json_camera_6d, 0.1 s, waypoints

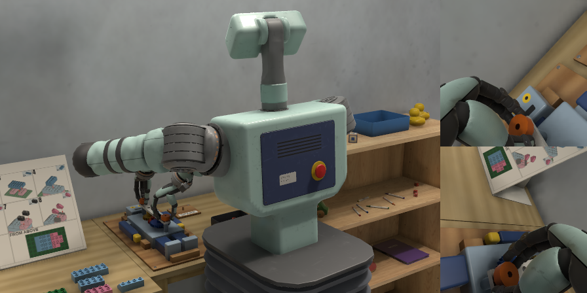R -165 211 1712, 2 96 27, -93 -8 35, 30, tips 12 18 104, 21 60 105, 6 61 105. L -250 174 1850, 2 97 26, 51 22 -83, 20, tips 13 -23 104, 20 -56 105, 5 -56 105. Base. Camera 754, -2 -96 -27
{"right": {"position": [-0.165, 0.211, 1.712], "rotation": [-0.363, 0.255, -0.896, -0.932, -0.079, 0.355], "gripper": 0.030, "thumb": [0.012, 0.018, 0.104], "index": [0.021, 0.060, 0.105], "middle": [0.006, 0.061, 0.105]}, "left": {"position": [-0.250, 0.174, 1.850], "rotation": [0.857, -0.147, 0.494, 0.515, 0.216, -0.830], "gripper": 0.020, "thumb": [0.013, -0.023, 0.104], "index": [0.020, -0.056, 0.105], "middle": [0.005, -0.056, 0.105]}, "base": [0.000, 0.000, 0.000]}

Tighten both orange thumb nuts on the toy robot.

{"right": {"position": [-0.165, 0.211, 1.712], "rotation": [-0.067, 0.267, -0.961, -0.998, 0.002, 0.070], "gripper": 0.030, "thumb": [0.012, 0.018, 0.104], "index": [0.020, 0.061, 0.105], "middle": [0.006, 0.061, 0.105]}, "left": {"position": [-0.250, 0.173, 1.850], "rotation": [0.978, -0.072, 0.195, 0.207, 0.253, -0.945], "gripper": 0.006, "thumb": [0.014, -0.037, 0.100], "index": [0.019, -0.048, 0.103], "middle": [0.005, -0.050, 0.103]}, "base": [0.000, 0.000, 0.000]}
